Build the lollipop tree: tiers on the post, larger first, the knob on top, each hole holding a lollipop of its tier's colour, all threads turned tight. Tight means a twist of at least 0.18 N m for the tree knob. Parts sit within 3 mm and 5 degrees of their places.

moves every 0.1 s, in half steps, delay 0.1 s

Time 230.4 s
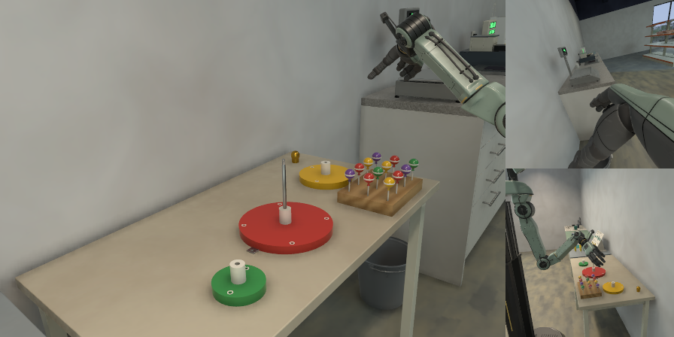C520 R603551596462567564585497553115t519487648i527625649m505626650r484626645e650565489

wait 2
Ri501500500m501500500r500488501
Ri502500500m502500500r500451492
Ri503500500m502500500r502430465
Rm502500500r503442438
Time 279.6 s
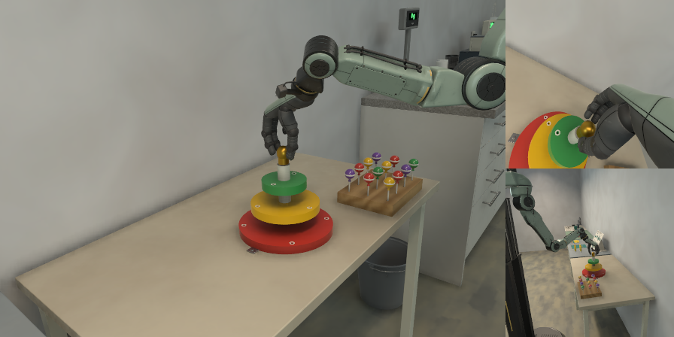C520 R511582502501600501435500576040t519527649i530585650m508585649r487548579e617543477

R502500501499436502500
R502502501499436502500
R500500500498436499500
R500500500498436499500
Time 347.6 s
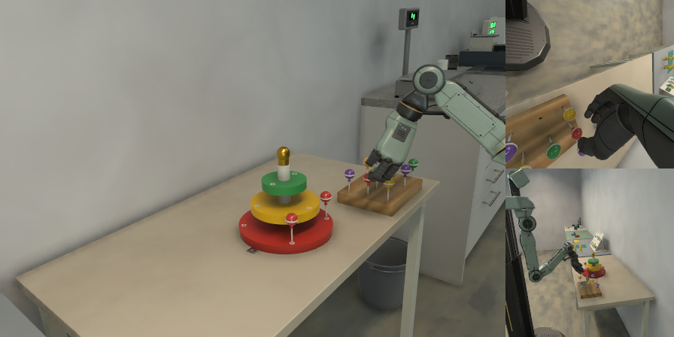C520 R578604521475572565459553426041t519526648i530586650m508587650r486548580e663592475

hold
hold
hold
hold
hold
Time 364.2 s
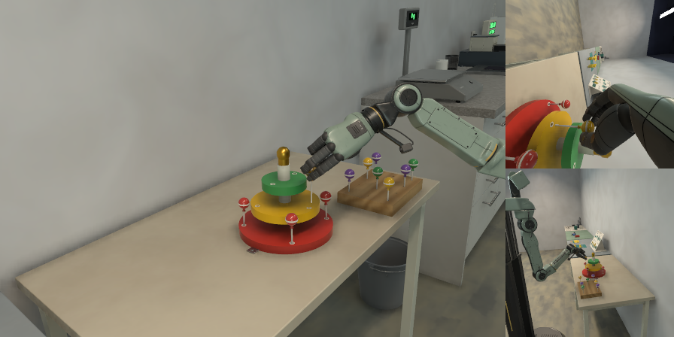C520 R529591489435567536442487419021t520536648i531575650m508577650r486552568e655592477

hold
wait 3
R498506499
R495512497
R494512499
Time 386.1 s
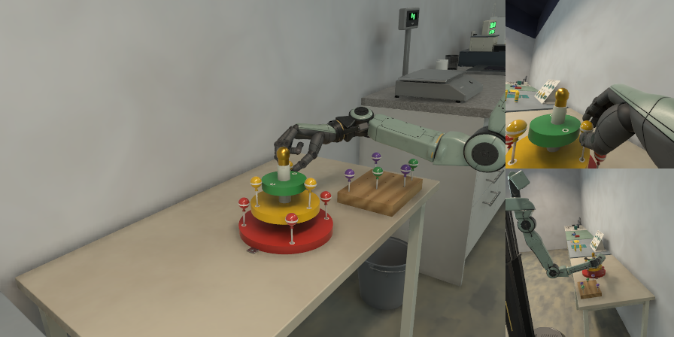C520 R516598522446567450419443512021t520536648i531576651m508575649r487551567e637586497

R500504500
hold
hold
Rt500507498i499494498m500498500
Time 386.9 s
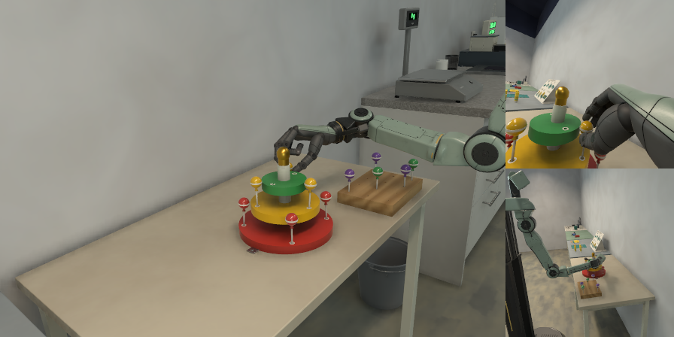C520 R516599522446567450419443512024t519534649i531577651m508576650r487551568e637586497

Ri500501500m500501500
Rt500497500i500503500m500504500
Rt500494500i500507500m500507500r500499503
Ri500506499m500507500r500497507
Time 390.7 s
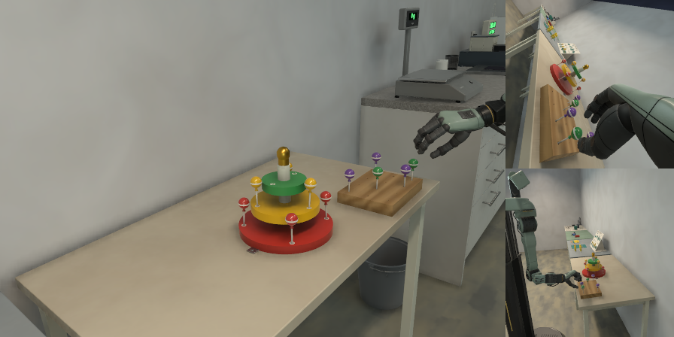C520 R623604551445578530417452471041t519526649i531586650m508586650r487549580e663592465

R476532513
R471538514
R471538514t501503500i500499500m500498500
R479528510500500500500t501507500i500495500m500495500
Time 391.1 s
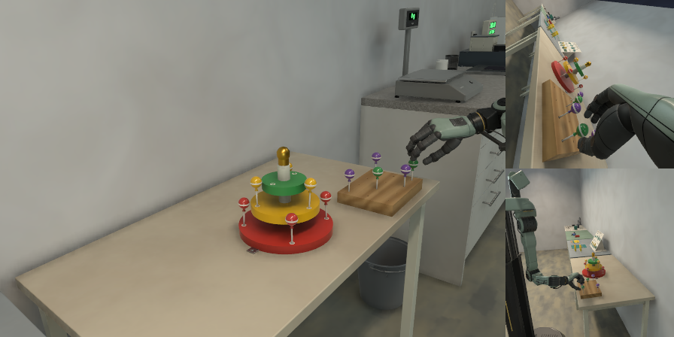C520 R617612554445578530417452471040t519526649i531586650m508586650r487549580e663592466

R488516505t500510500i500492500m500492500
R496508503t500511500i500490500m500490500
R499502502t500505500i500495500m500495500
Rt500499500i500495500m500499500
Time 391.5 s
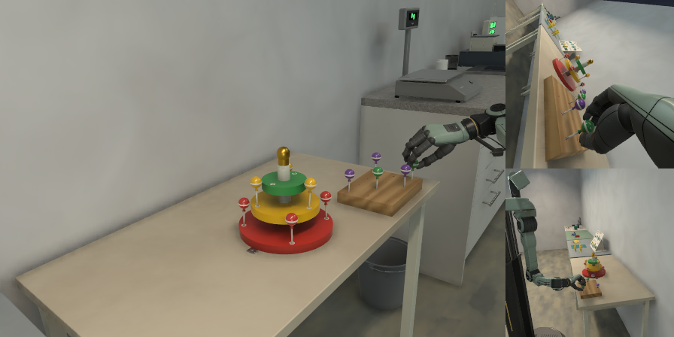C520 R615614554445578530417452471022t519536649i531577650m508577650r487549580e664592466

Rt500505498i499499499m500498498
Rt501511497i499497499m500495498r500500497
Rt501514496i499496498m500494498r500500496
R500496500t501510498i499496499m500495499
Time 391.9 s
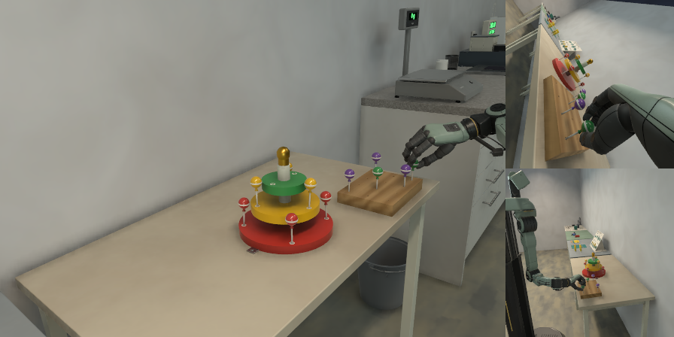C520 R615614555445578530417452471021t520537648i531577650m508577650r487549577e664592466

R500482500r500500497
R500464500r500500497
R500450500t501510497i500495499r500500497
R496442498r500501497
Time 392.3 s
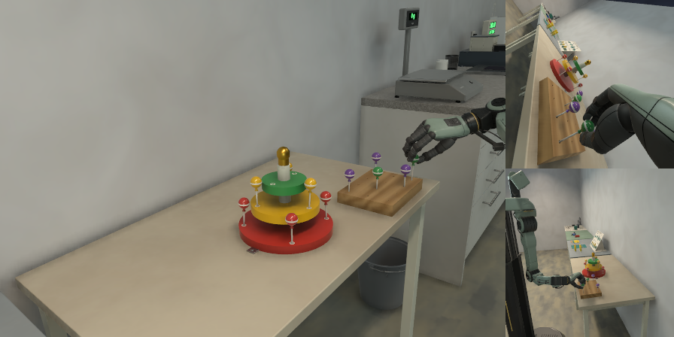C520 R615607555445578530417452471021t520537649i531577650m508577650r487549573e664592467

R479446498500506500500m499495498r500501497
R456452498500514500500t501511497r500501497
R436454495499520502500i499495498m500494497r500501497
R421454492501524503500t501513496i499494498
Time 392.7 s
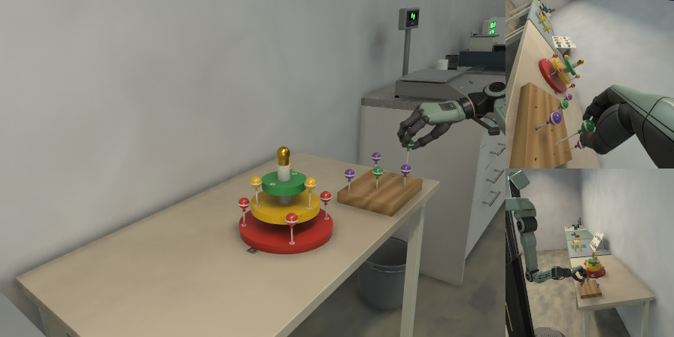C520 R607596554448578534414452480020t520537648i531577650m508576650r487550569e665592465

R423460489502524501500m500494498r500501498
R429464485502522501500r500501499
R432468484501520503500
R435472482501518503500
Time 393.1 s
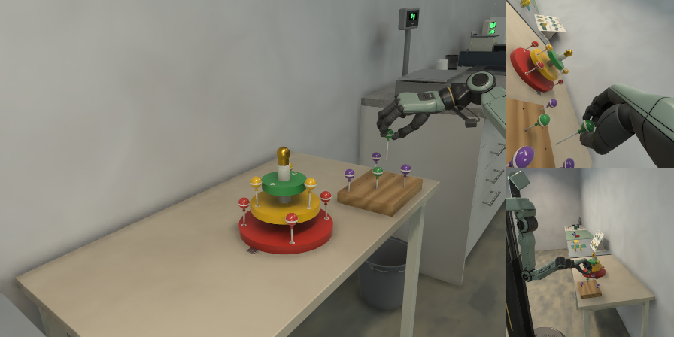C520 R591587552455579543412453495020t520537648i531577649m508576650r487551567e669592461

R441474480501516503500
R442476478501516503500
R442478478502516501500
R443480474502516501500
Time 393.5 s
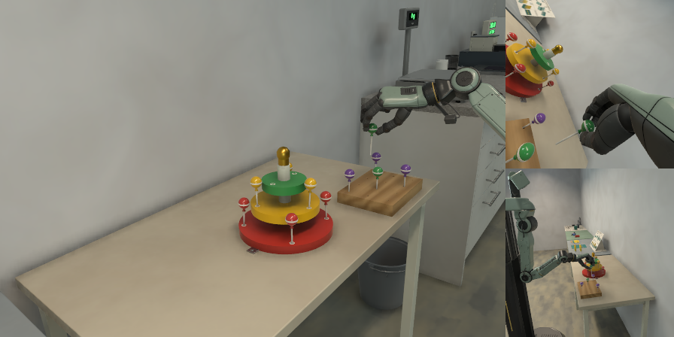C520 R578582548461578548412453506020t520537648i531577649m508576650r487551567e673592463

R443480474501516503500
R444482473502516501500
R446484469502516501500
R447486467500516500500
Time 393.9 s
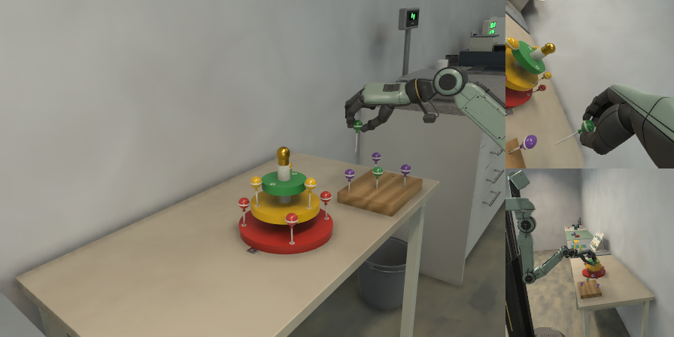C520 R566578542467578554414452517020t520537648i531577649m508576650r487551567e672592469

R445486466500516500500
R442486465501516503500
R442488460501516503500
R439488457500518500500
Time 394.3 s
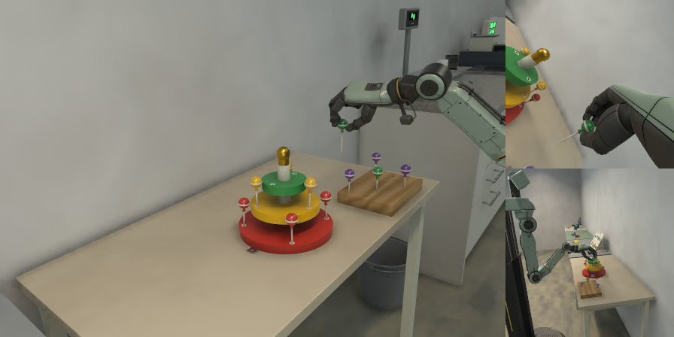C520 R553575534474577558417451528020t520537648i531577649m508576650r487551567e662593475

R433488451500520500500
R429490445500522500500
R424494438500524500500
R419496433500526500500
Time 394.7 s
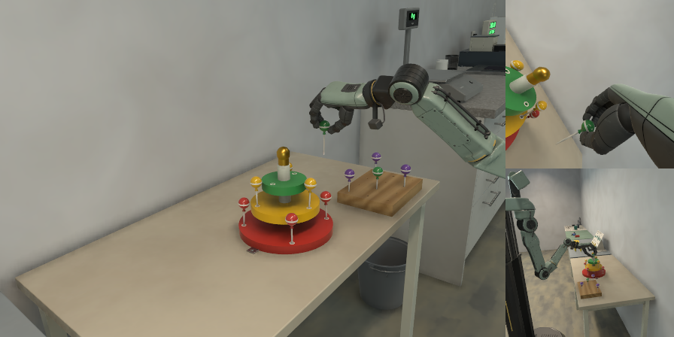C520 R538573523485577561423451542020t520537648i531577649m508576650r487551567e643590475

R420500432500526500500
R424506433498526499500t500512497
R441510448498520499500
R461512465500514500500
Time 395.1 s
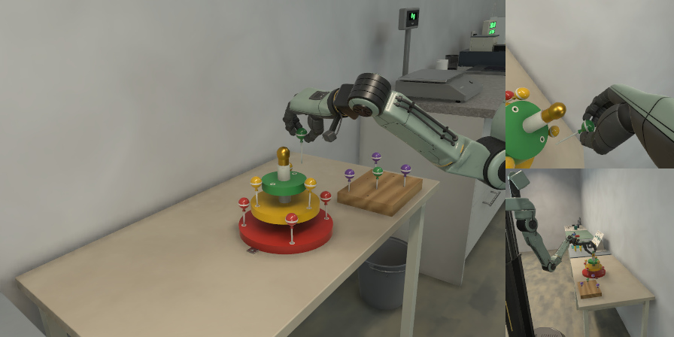C520 R522574509497578563433452556020t519537648i531576649m508576650r487551567e622583468

R482510482
R496504496500502500500
hold
hold
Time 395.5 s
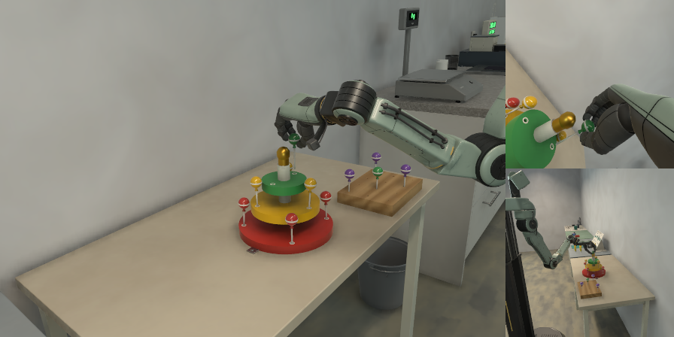C520 R519576507499577563435451558020t519537648i531576649m508576650r487551567e619582467

hold
hold
hold
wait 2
R499506502
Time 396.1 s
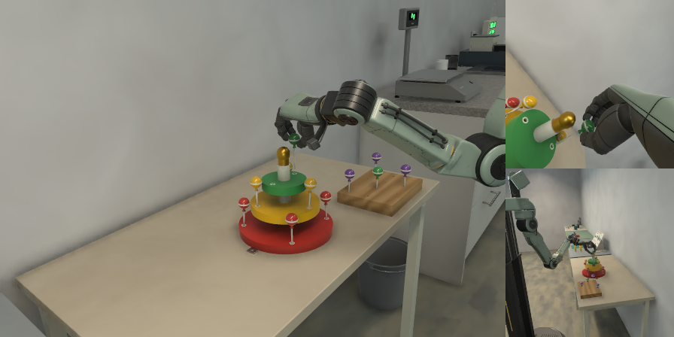C520 R519576507499577563435452558020t519537648i531576649m508576650r487551567e619582467

R500512504
R501514507
R498512508
R499510506
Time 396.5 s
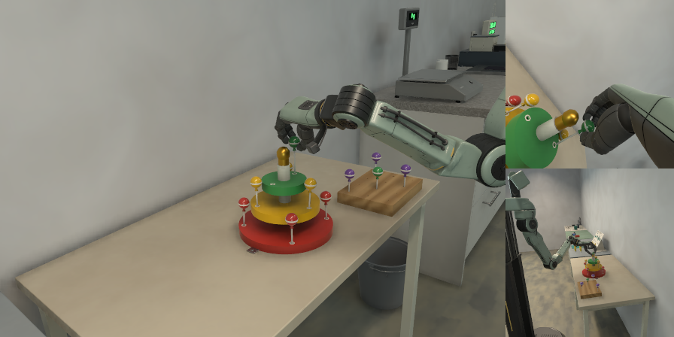C520 R519578508499577563435452558020t519537648i531576649m508576650r487551567e620582468

R500510504
R500512504
R501514503
R501514503
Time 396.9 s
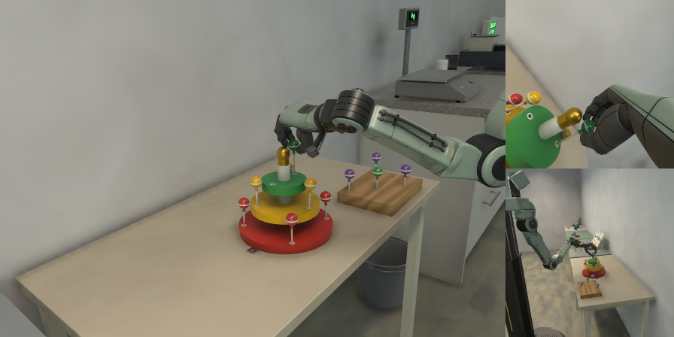C520 R519581509499577563435452558020t519537648i531576649m508577650r487551567e621583468

R498514504
R499512502
R500508500
hold
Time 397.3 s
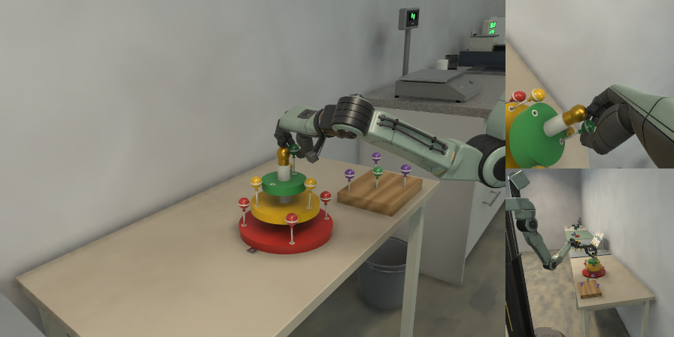C520 R519584509499577563435452558020t519537648i531576649m508577650r487551567e622583468

hold
hold
Rt501506499i499497500m500497499
Rt500501500i500499500m500499500
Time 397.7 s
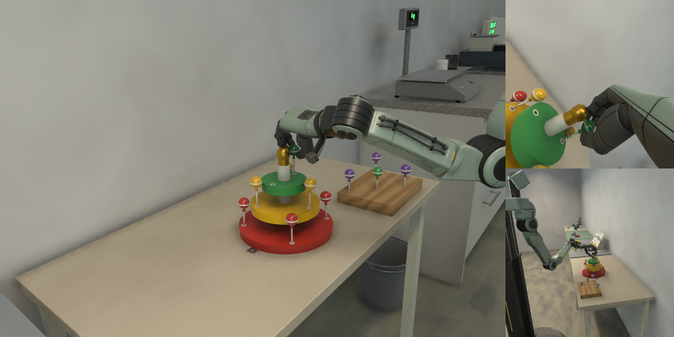C520 R519584509499577563435452558021t519537648i531577650m508577650r487551567e622583468

Rt500499500i500501500m500501500
hold
Rt500499500i500501500m500501500
Ri500502500m500501500
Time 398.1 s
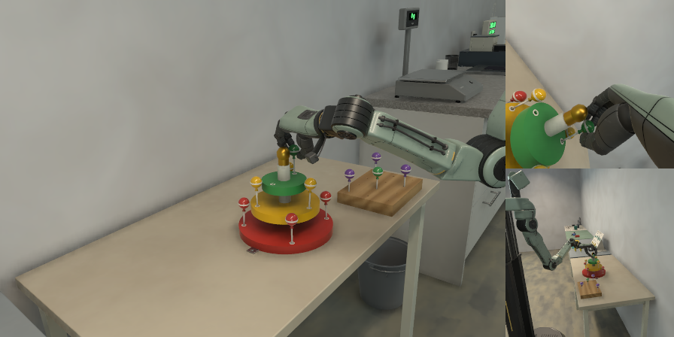C520 R519584509499577563435452558024t519535649i531578650m508578650r487551567e622583468

Rt500495500i500505500m500505500r500500501
Rt501493500i500506500m500506500r500498506
Rr500499506
Rr500499507
Rr500499506
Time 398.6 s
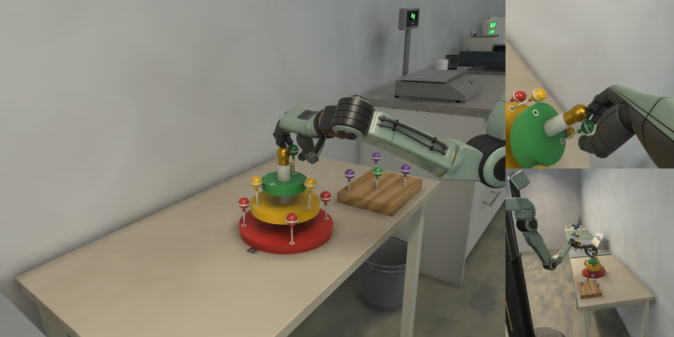C520 R519584509499577563435452558037t519528649i531584650m508584650r487550573e622583468

Rr500499505
R500494496r500499503
R502484487
R512472486499500497500r500500501
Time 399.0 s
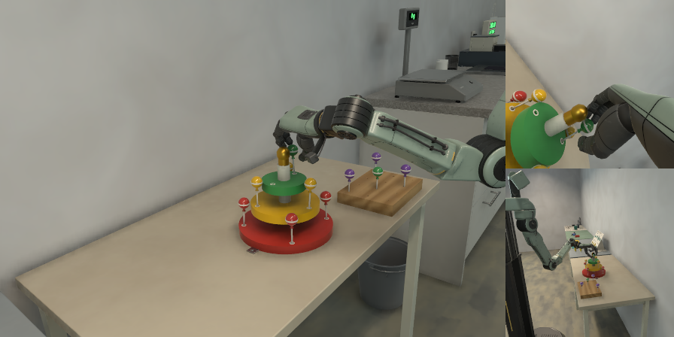C520 R519583508499577563435452558037t519528649i531584650m508585650r487548579e622583468

R528464494500500496500
R548472506502498492500t500498500i499502500m500502499
R573488525502498487500
R583510534503500486500i500501500m500501500
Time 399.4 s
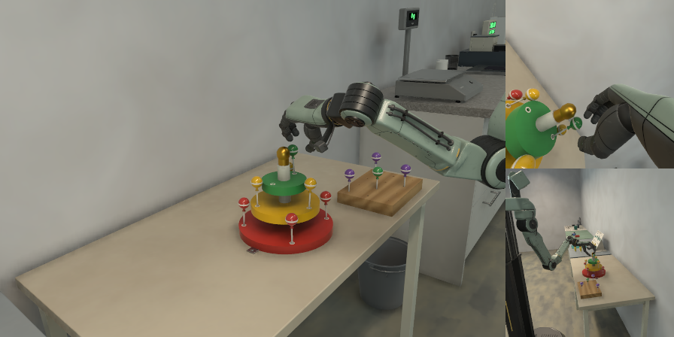C520 R527577508502577564432454557039t519527649i531585650m508586650r487549580e627585469

R582536532502500483500
R580552528503500481500
R580552528502500479500
R581550531501500476500
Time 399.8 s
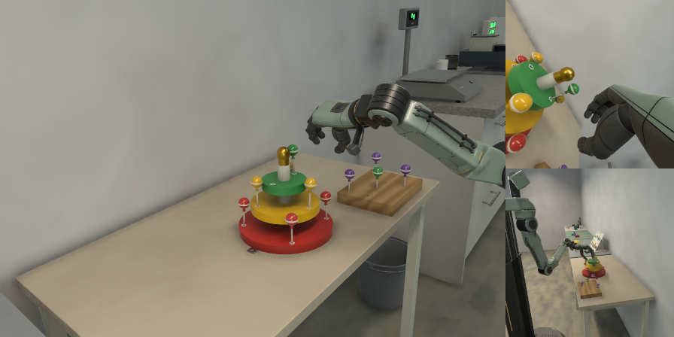C520 R546585515511575565426463556041t519526649i531586650m508586650r487549580e643590472

R579548534500498473500
R576546540496498471500
R574548545497498470500
R566548546497498470500
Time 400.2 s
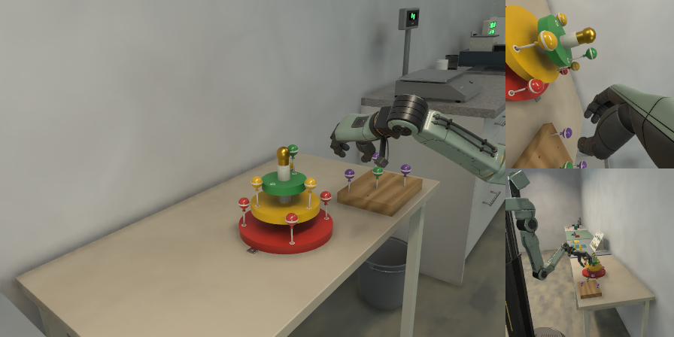C520 R564595523526573564419480555041t519526649i531586650m508586650r487549580e656592474

R558546544497498470500
R545538536498498477500
R527524522498498486500
R513512511499498493500
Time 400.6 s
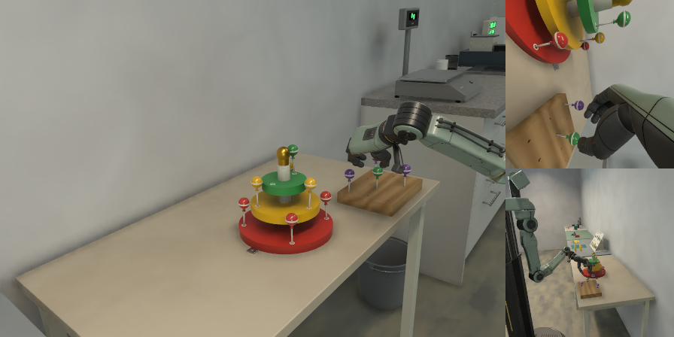C520 R577604531538568563416498554041t519526649i531586650m508586650r487549580e663593474

hold
hold
hold
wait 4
R506514514
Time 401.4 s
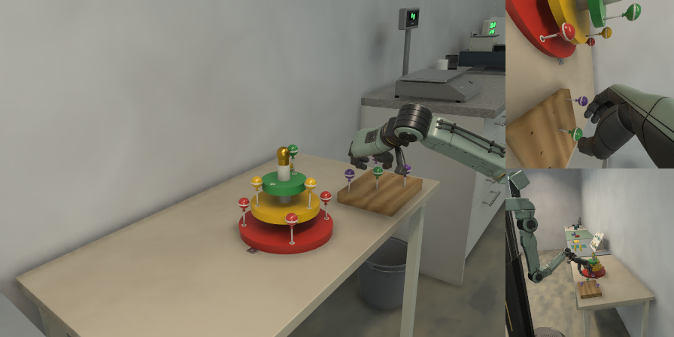C520 R578605532539567563415499553041t519526649i531586650m508586650r487549580e663593474

R514528527
R520534532501500498500
R520534532t500502500i500498500m500498500
R514524522500500500500t500505500i500495500m500494500
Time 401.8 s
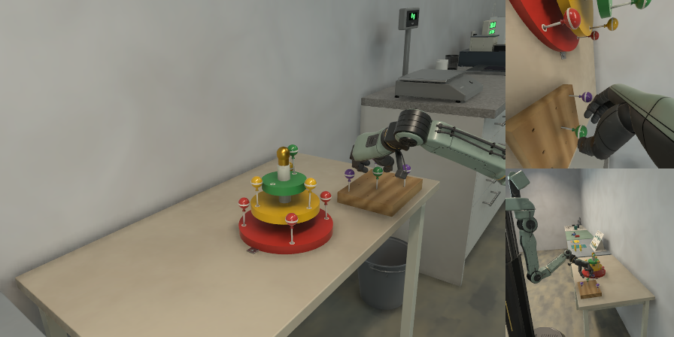C520 R581611538540567563415500553041t519526649i531586650m508586650r487549580e667592474

R507514512t500509500i500492500m500491500
R504506506t500510500i500490500m500490500
Rt500505500i500495500m500494500
Rt500499500i500495500m500499500
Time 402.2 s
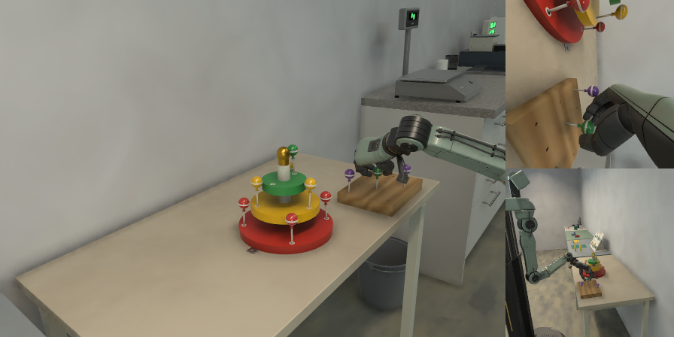C520 R583614541540567563416500554023t519535649i531577650m508576650r487549580e668592473

Rt500504498i499498499m500498498r500500499
Rt501510497i499497499m500495498r500500497
Rt501513497i499497499m500495498r500500496
R500498500t501509498m500496499
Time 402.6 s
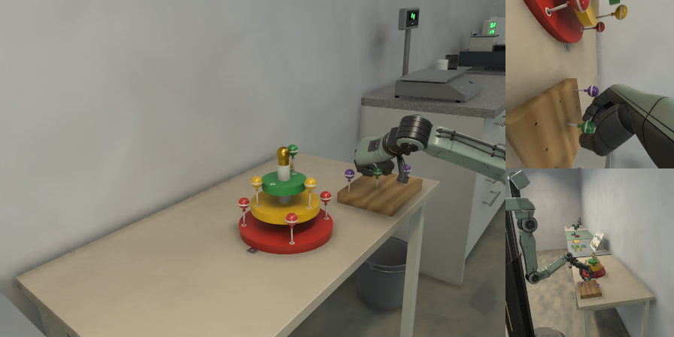C520 R583614541540567563415500553021t520535648i531576650m508575650r487549578e669592473

R500484500m500495498r500500497
R500466500t500509498i499495498r500500497
R500450500r500500497
R498444499r500501497
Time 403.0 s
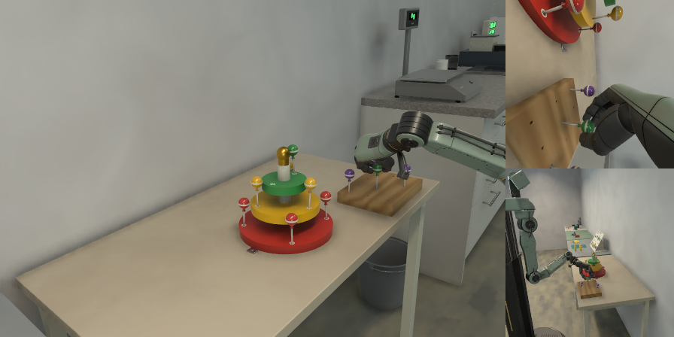C520 R583609541540567563415500553021t520535648i531576650m508575650r487549574e667592474

R485448490r500501497
R467454477t501511497r500501497
R448458461t501512497i499495499m499494498r500501497
R434456449
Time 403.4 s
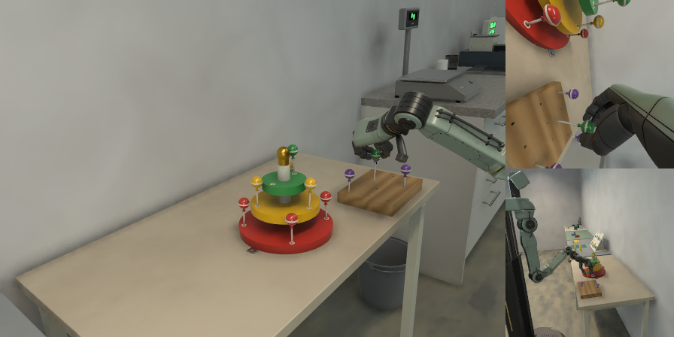C520 R578598537540567563415500553021t519535648i530576649m508575649r487550570e657592475

R430456443500498500500t501513497i499494499r500501498
R432458440r500501499
R432460440
R430460439498498499500
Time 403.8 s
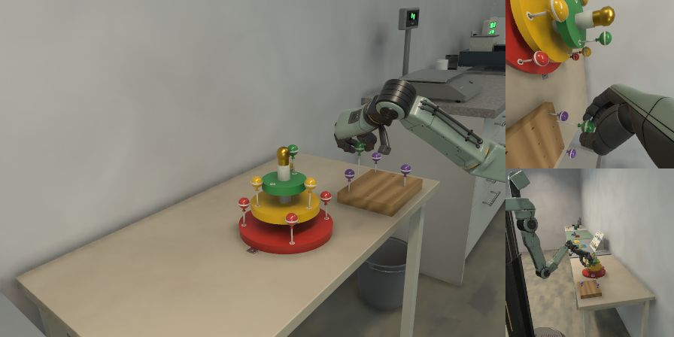C520 R564589526539567564415500552021t520536648i530576650m508575650r487551568e643590475

R427462440
R427464440
R426466441
R424470442499498502500
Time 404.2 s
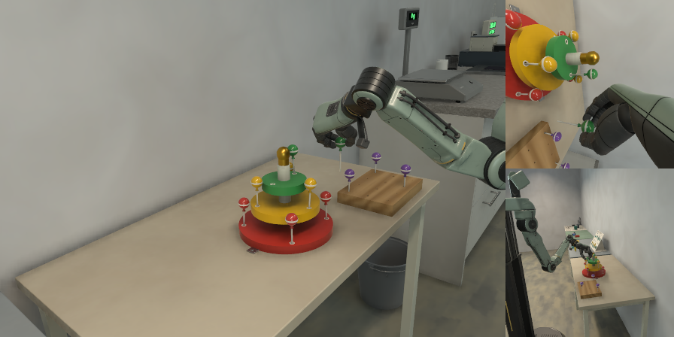C520 R545580511539567564415500552021t520536648i530576650m508575650r487551567e621582469

R419474447
R417476450
R414482453500498500500
R412488457499496502500
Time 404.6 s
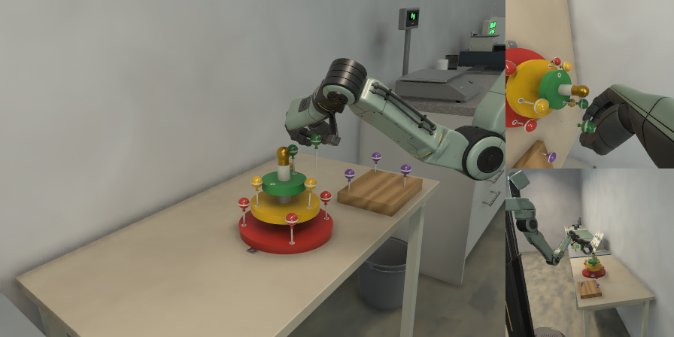C520 R527574499539566564414500551020t520536648i530576650m508575650r487551567e604572463

R409494462
R412502470
R431512482
R455518491499496502500
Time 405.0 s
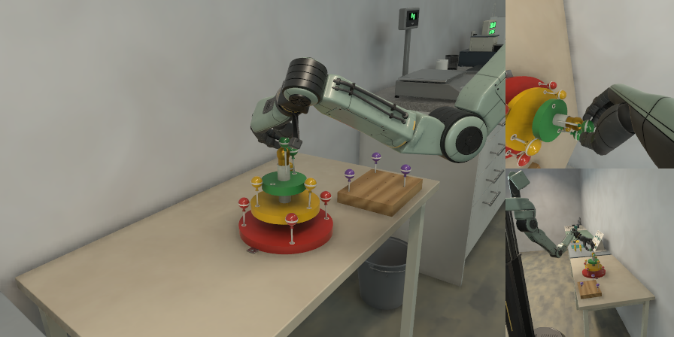C520 R508573492538566565414500551020t520536648i530576650m508575650r487551567e591560458

R479512497
R496504500
Rt500512497
hold
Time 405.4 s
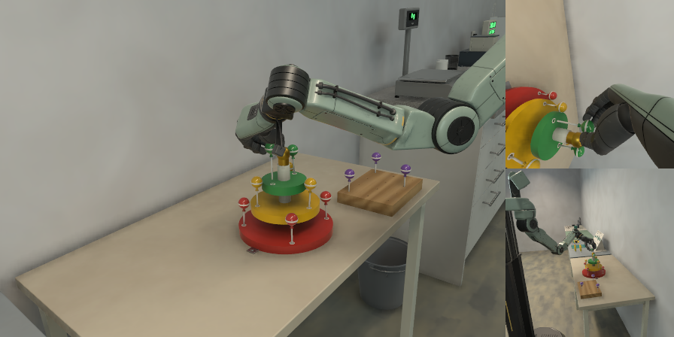C520 R503575491537567565413500549020t520536648i530576650m508575650r487551567e590559458

hold
hold
hold
hold
hold
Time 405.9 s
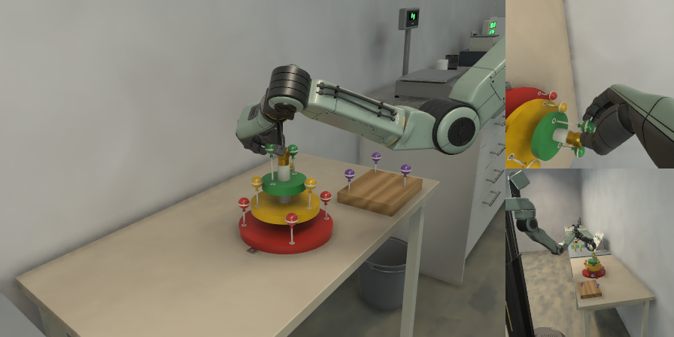C520 R503575491536567565413500549021t519536648i530576650m508575650r487551567e591559458

R500506504
R499512506
R501514507
R501512507
R500510504
